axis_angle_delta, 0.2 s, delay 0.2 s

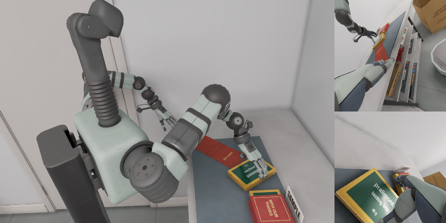R 514 -165 55, 0 1 -100, -6 -100 -1, 81, tips 12 -25 95, 18 103 96, 3 103 97, -11 104 93. L 393 300 52, 0 0 -100, -35 94 0, 40, tips 57 -74 73, 29 -121 81, 4 -132 82, -19 -122 82. Base. Camera -89 -620 799, 41 74 -53, 83 -54 -11

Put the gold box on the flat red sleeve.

right position: 0.0 0.1 -2.0; thumb: 0.0 0.0 0.0; index: 0.0 0.0 0.0; middle: 0.0 0.0 0.0; ring: 0.0 0.0 0.0
left position: 0.0 0.0 0.0; gripper: 4.0; thumb: 0.0 0.0 0.0; index: 0.0 -0.2 -0.3; middle: 0.0 0.0 0.0; ring: 0.0 -0.2 -0.3
